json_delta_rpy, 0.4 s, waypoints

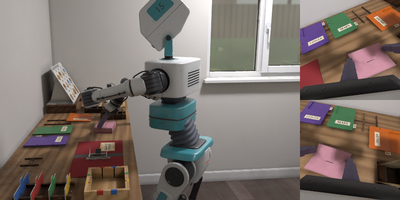R 559 -127 48, 44 30 -85, 56 -83 0, 0. L 493 20 48, 55 11 -83, 19 -98 0, 0. Base. Camera -606 1557 602, 44 -87 -21, -89 -45 0

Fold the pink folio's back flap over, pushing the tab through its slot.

{"right": {"position": {"x": 2.5, "y": -5.3, "z": -4.8}, "rotation": {"roll": 0.0, "pitch": -0.1, "yaw": 0.0}}, "left": {"position": {"x": -2.2, "y": 5.0, "z": -5.1}, "rotation": {"roll": -0.1, "pitch": 0.0, "yaw": -0.3}}, "base": {"forward": 0.0, "left": -0.1, "turn_left": 0.0}}
